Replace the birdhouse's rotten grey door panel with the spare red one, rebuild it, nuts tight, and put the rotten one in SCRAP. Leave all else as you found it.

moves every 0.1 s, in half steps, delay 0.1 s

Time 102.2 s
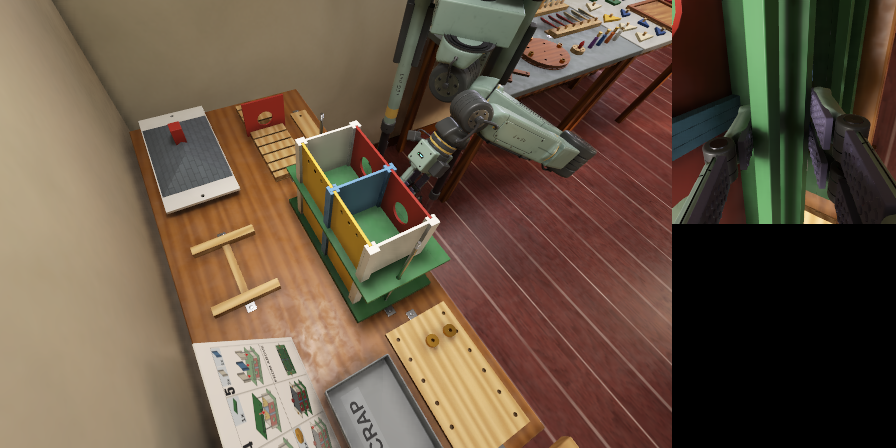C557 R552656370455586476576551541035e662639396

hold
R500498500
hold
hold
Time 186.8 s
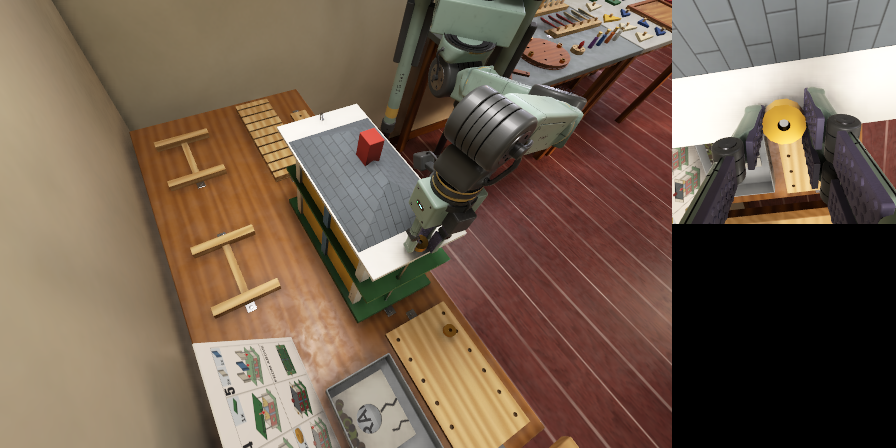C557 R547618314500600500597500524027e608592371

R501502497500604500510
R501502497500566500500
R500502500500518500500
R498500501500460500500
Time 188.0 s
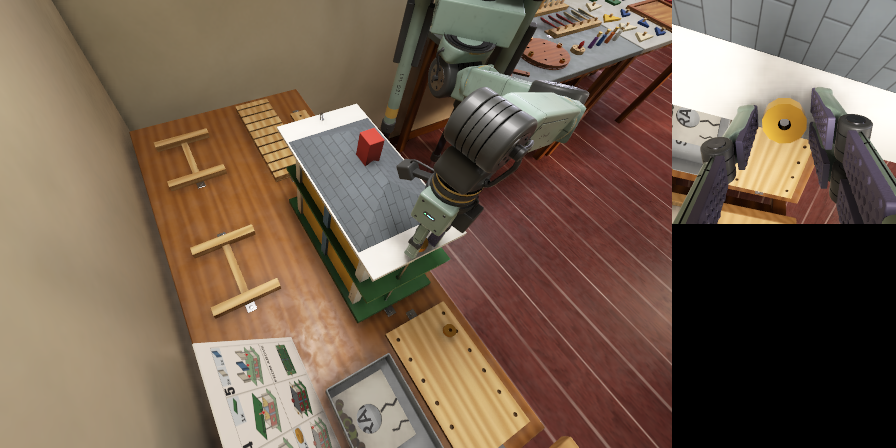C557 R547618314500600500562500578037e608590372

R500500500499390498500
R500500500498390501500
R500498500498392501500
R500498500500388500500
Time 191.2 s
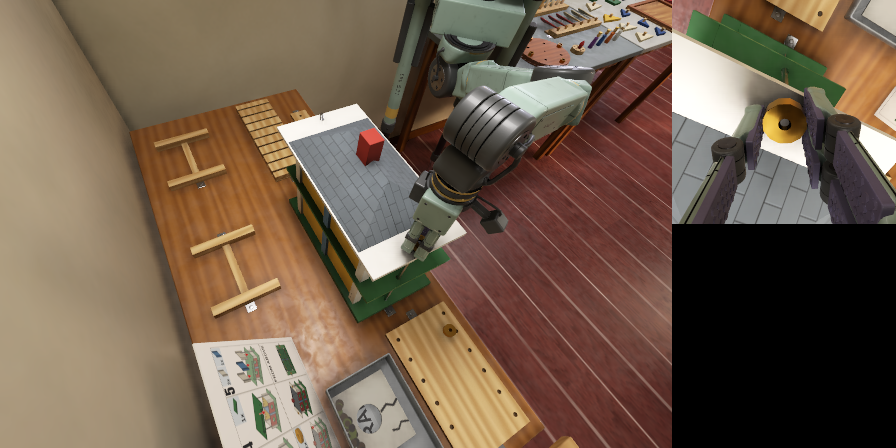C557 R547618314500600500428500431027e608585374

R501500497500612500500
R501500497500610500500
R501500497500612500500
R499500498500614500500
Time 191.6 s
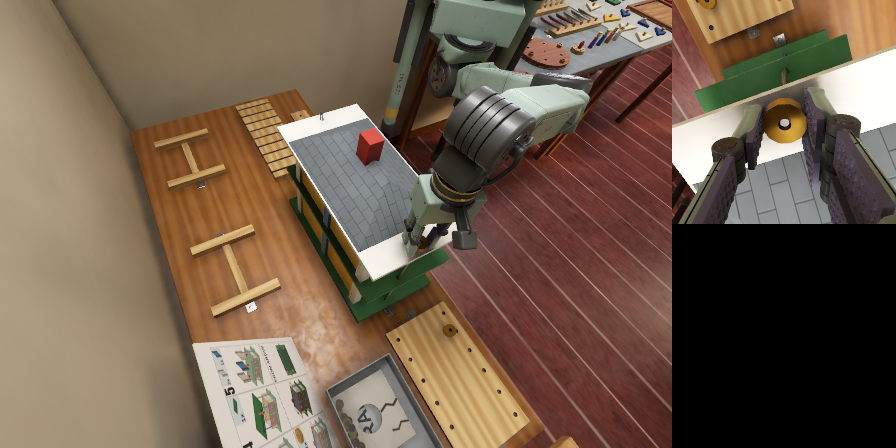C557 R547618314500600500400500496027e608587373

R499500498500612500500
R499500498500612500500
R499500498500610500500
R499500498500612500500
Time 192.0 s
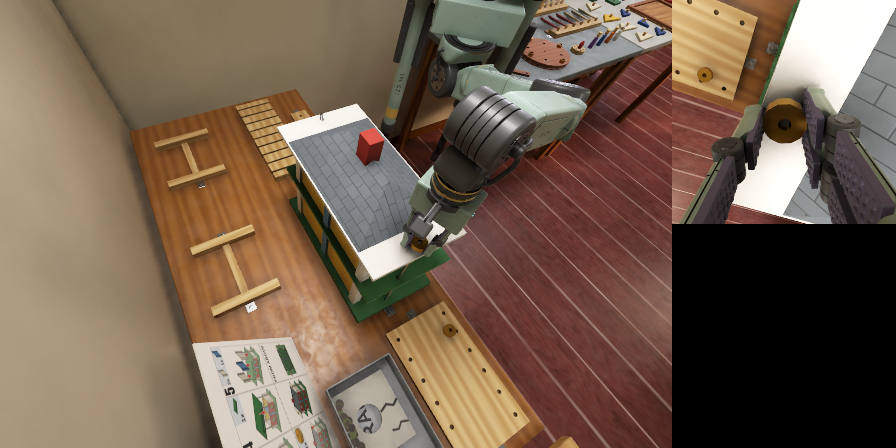C557 R547618314500600500439500579027e608590371

R499500498502610499500
R499500498502608499500
R500500500500612500500
R500500500500610500500e500498500
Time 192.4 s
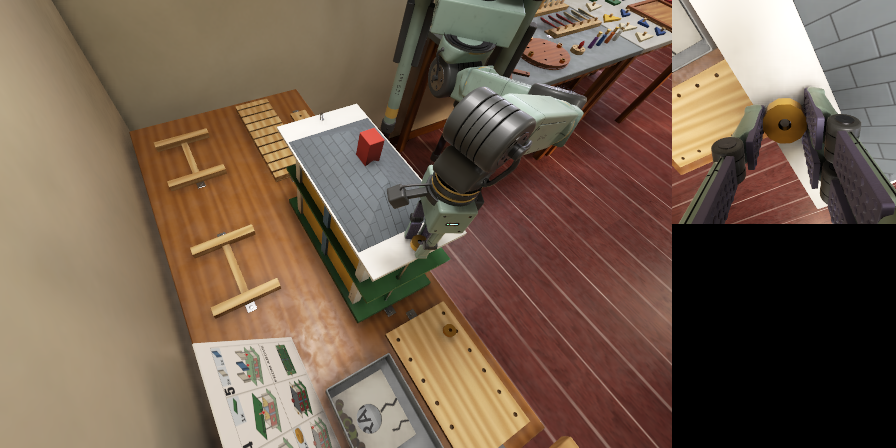C557 R547618314501600500508500600027e607592371

R500500500502612499500
R500500500500610500500
R500500500502610499500
R500500500502610499500
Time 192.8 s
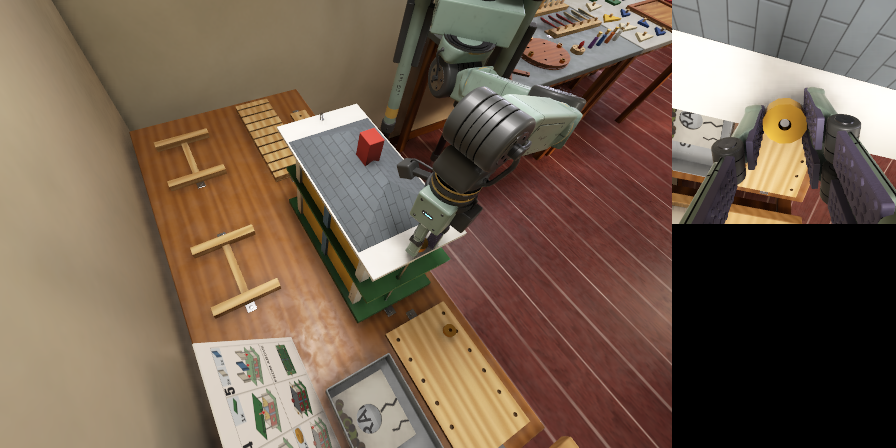C557 R547618314500600500579500561027e608593370

R500500500500610500500e503494503
R502500499500612500500e505486506
R502500499502604499510
R502500499500568500500
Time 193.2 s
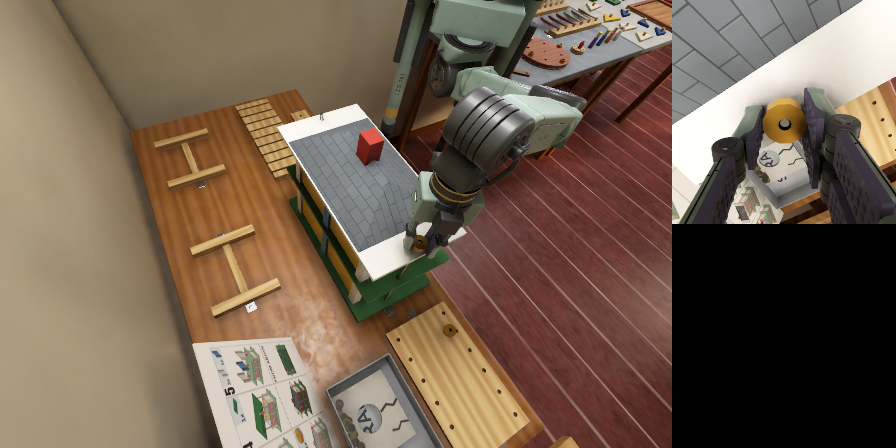C557 R547618314500600500599500483027e608592371

R502500499500518500500
R501500502500460500500
R498500501500412500500
R500500500500392500500
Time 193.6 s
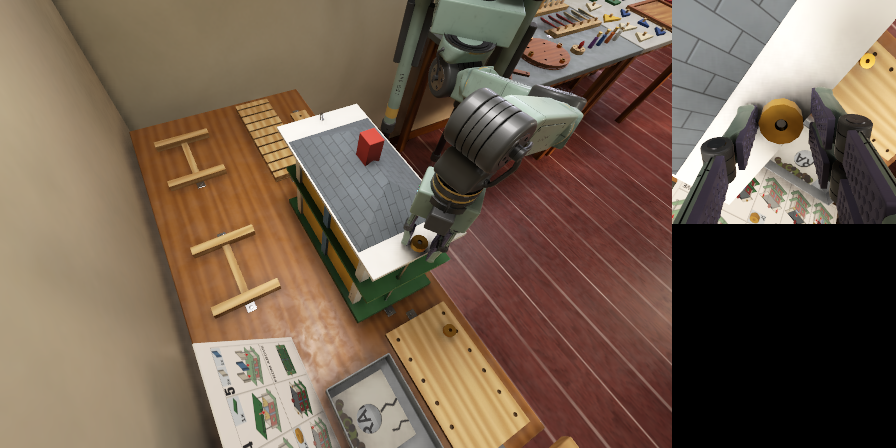C557 R547618314500600500597500475037e608592371

R500500500500388500500
R500500500500392500500
R500500500500388500500
R500500500500390500500
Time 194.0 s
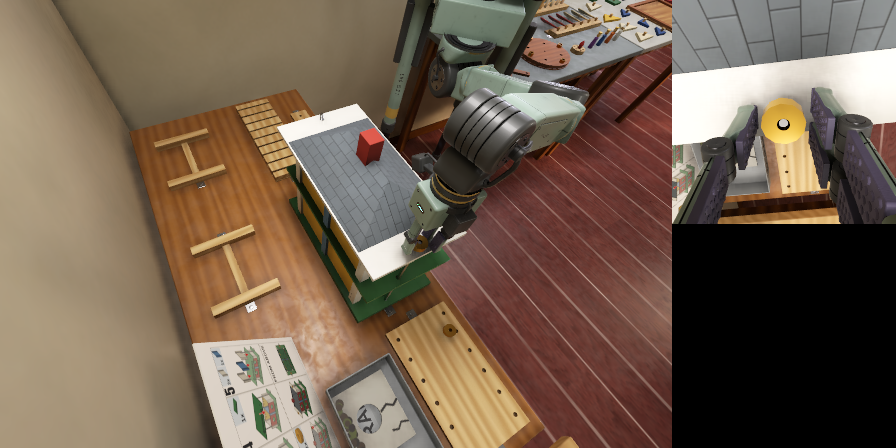C557 R547618314500600501583499556037e608589372

R500500500497390499500
R500500500499390498500
R500500500500390500500
R500500500498390501500
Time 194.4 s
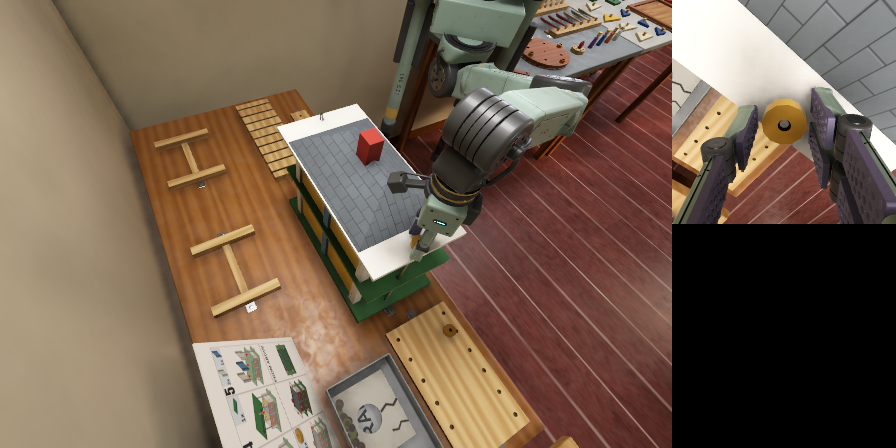C557 R547618314501600500515500599037e608586373

R500500500498388501500
R500498500500388500500
R500498500500390500500
R500500500500390500500
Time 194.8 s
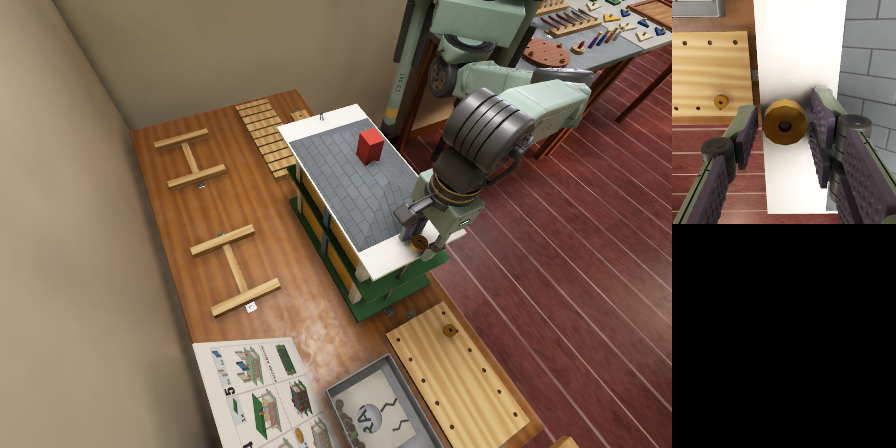C557 R547618314501600500436500577037e608583375

R500500500498392501500
R500500500498388501500e503496503
R500500500500390500500
R500502500500392500500
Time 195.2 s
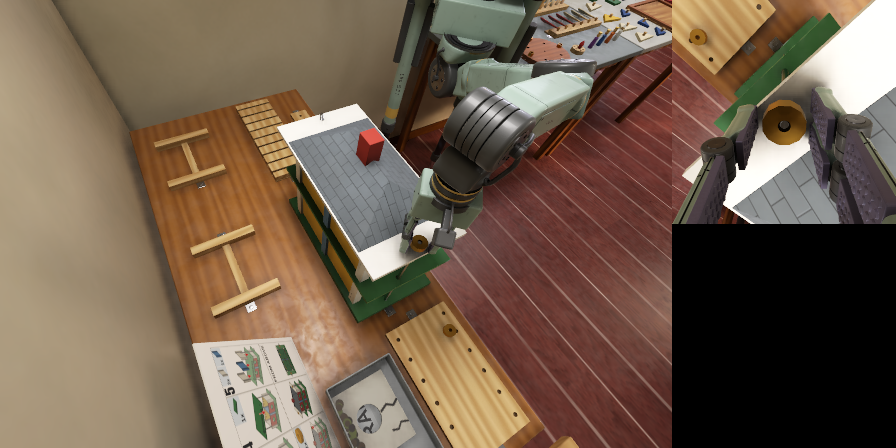C557 R547618314500600500400500505037e608581376

R500500500500390500500e499502498
R500498500500390500500
R500500500500388500500e499504498
R500500500500388500500e501504497
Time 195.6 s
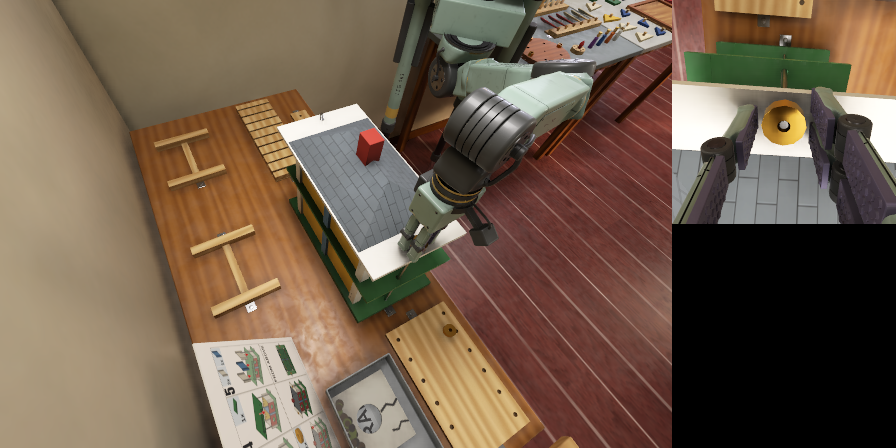C557 R547618314500600500422500437037e608581376

R500500500500392500500
R500500500500388500500
R500500500499398498486
R500500500500434500500
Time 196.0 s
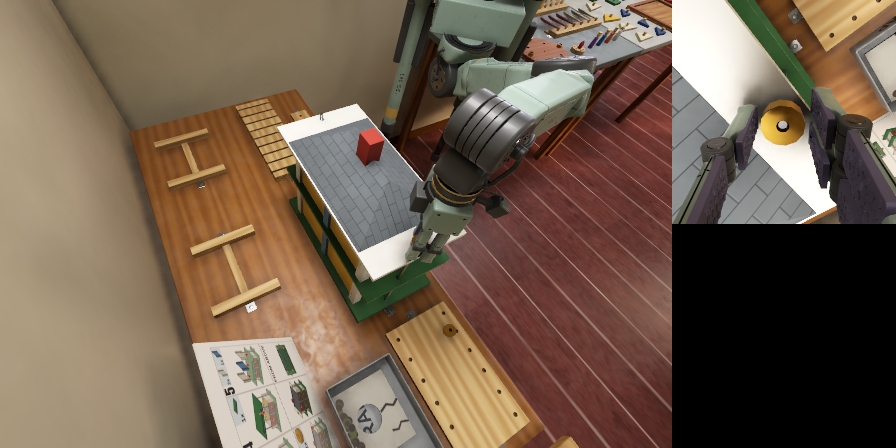C557 R547618314500600500495500400037e608580376

R500500500500474500500
R502500499500494500500
R501500497
hold
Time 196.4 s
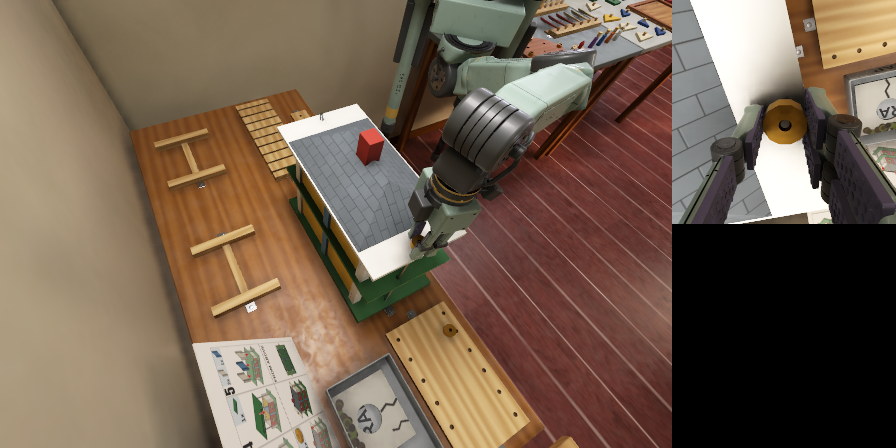C557 R547618314500600501526500403028e607578377

R501500497498502501494
hold
R501500497500500500500
hold
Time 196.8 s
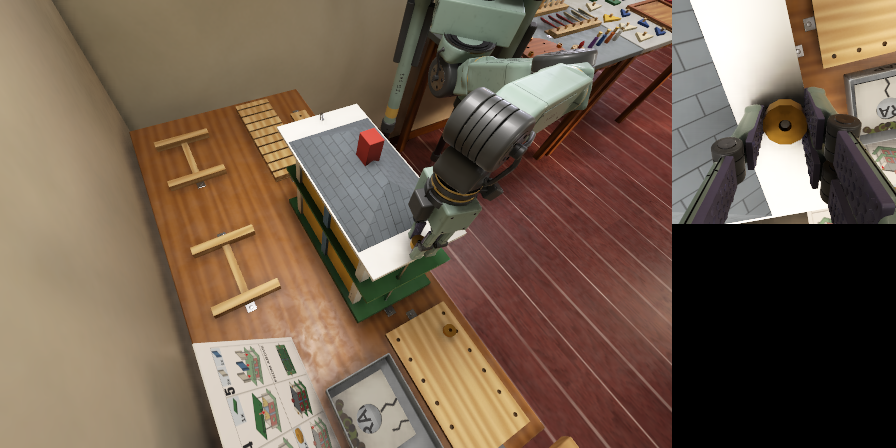C557 R547618314500600501526500403027e607578377

hold
R501500497500548500500
R501500497500594500500
R501500497500612500500
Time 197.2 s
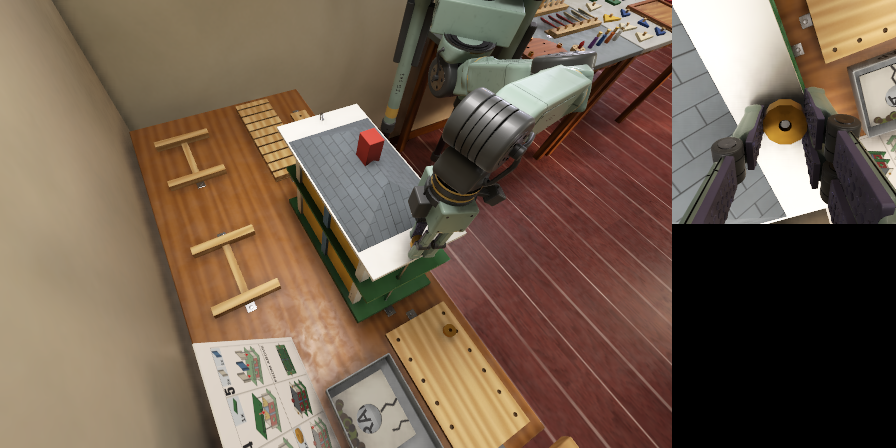C557 R547618314500600500492500400027e608580376

R501500497500612500500
R501500497500612500500
R501500497500614500500
R501500497500612500500
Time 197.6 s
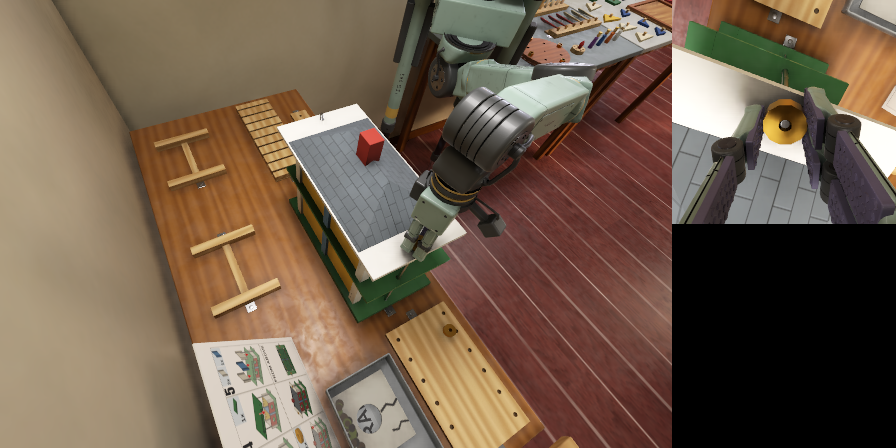C557 R547618314501600500421500438027e608583375

R499500498500614500500
R499500498502612499500
R499500498502614499500
R499500498500612500500
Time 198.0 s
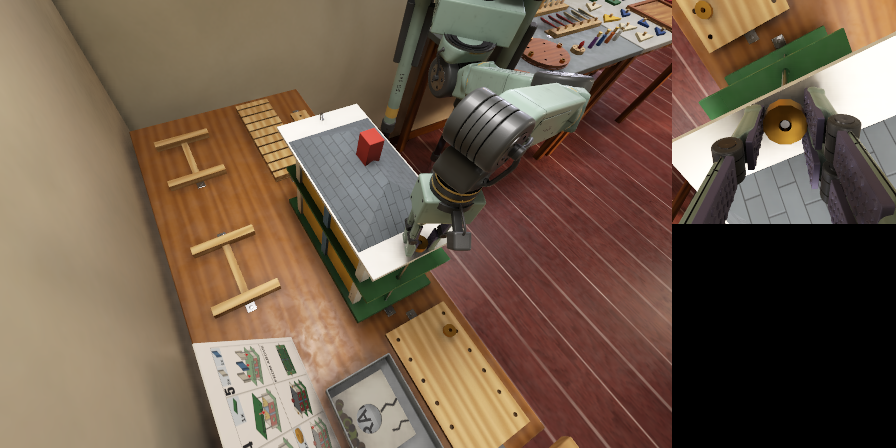C557 R547618314501600500401501517027e608587373

R499500498500614500500
R499500498500612500500
R500500500500612500500
R500500500500612500500
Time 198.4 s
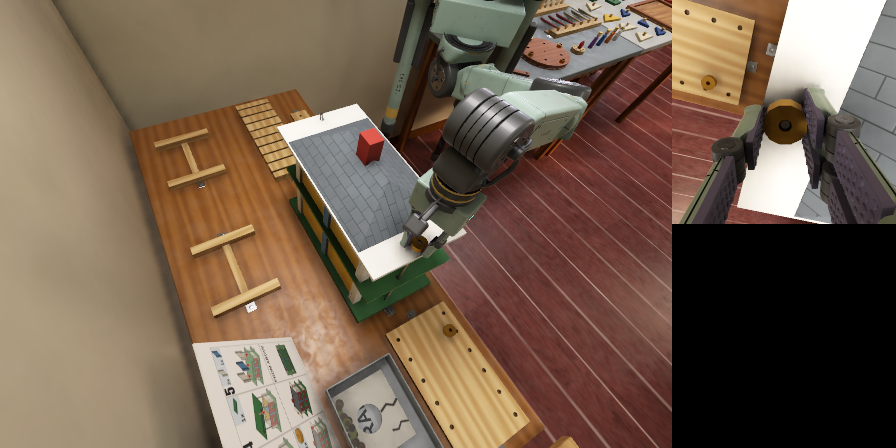C557 R547618314501600500447501585027e608589372

R500500500502612499500
R500500500502610499500
R500500500503610501500
R500500500503612501500
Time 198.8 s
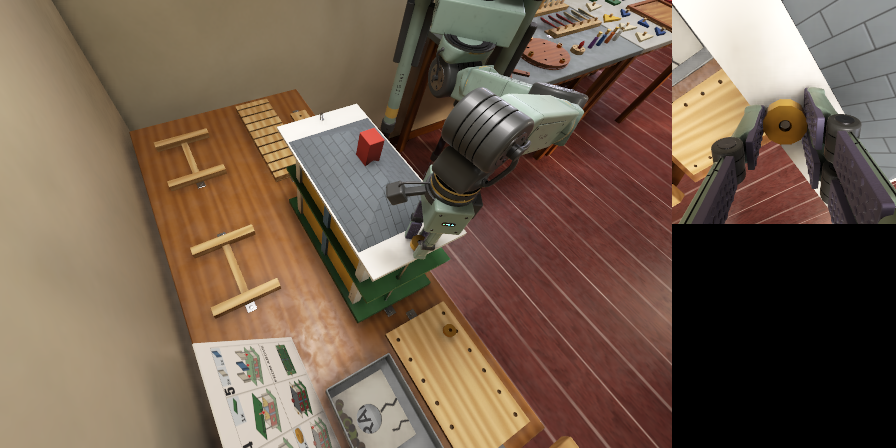C557 R547618314500600500527500596027e608592371

R500500500502612499500
R500500500500612500500e501496502
R502500499500612500500
R502500499500610500500
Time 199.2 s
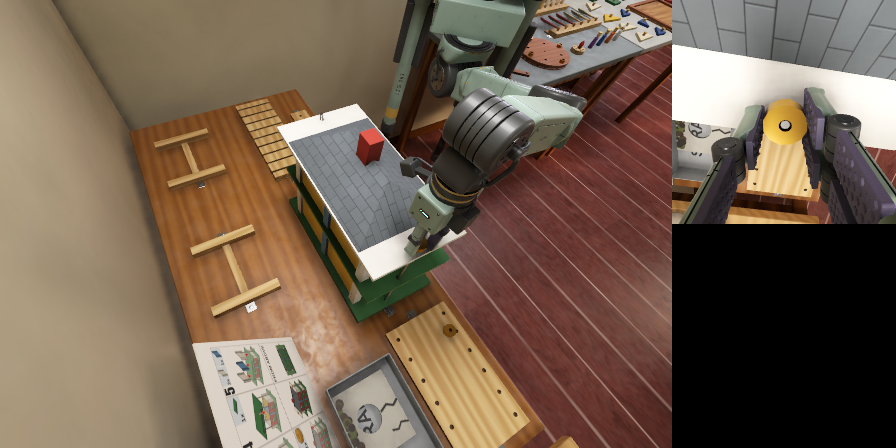C557 R547618314500600500590500544027e608592370

R502500499502610499500
R502500499502610499500
R502500499500602500510
R502500499500566500500
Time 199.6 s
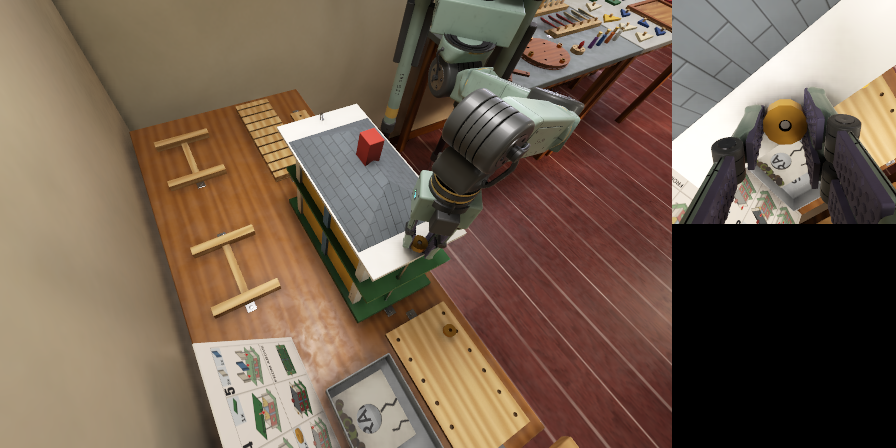C557 R547618314500600500594500465028e607594370

R502500499500520500500
R500500500500460500500
R500500500500412500500
R500500500499392498500
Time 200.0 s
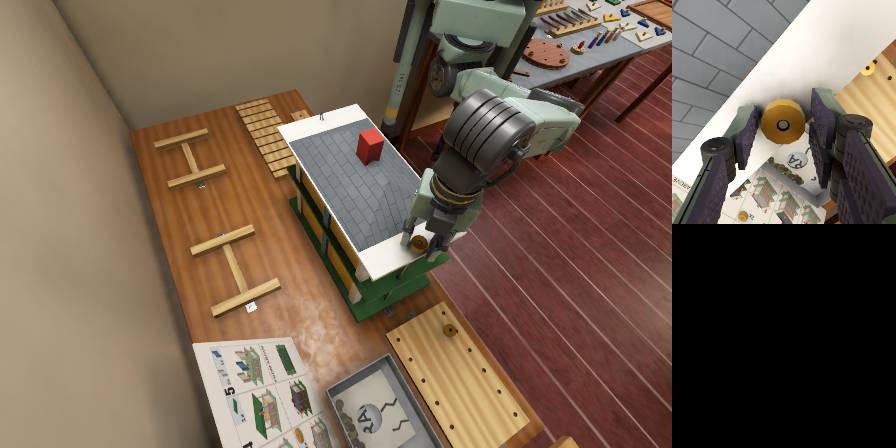C557 R547619314500600500599500486038e608593370

R500500500500392500500
R500500500500390500500
R500500500500388500500
R498500501498388501500
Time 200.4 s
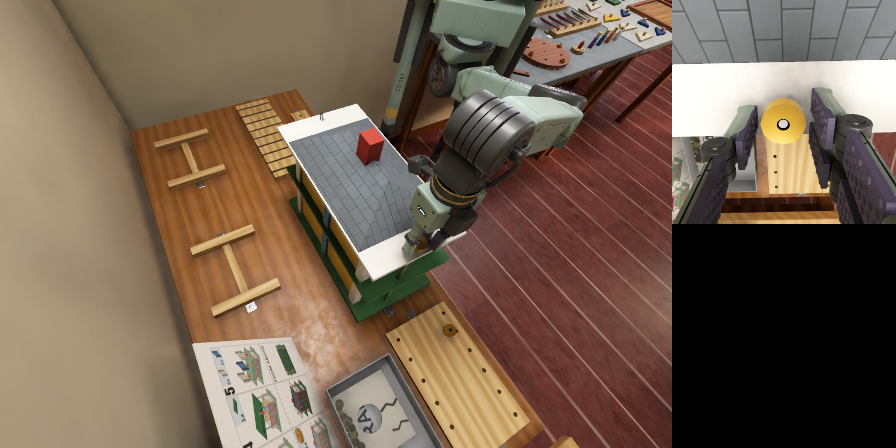C557 R547619314500600501583499555038e608592371

R500500500497388499500
R502500499500388500500
R500500500500390500500
R500500500500392500500
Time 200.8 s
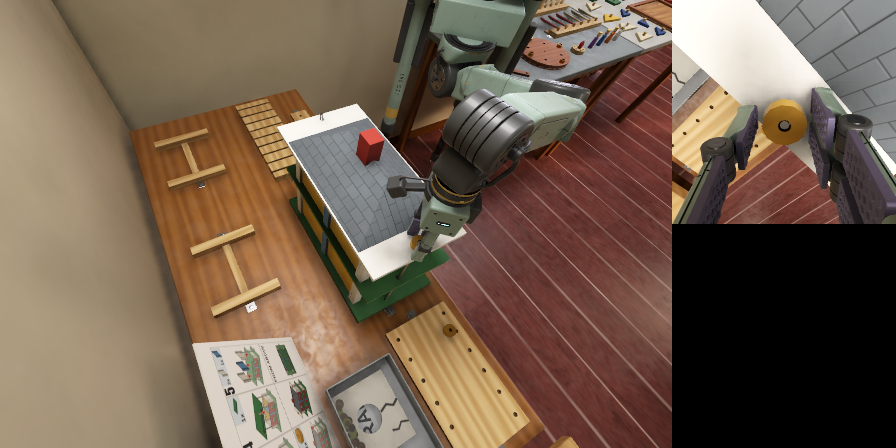C557 R547619314500600500514500599038e608589372

R500498500500392500500
R502500499498390501500
R500500500498390501500
R500500500500388500500
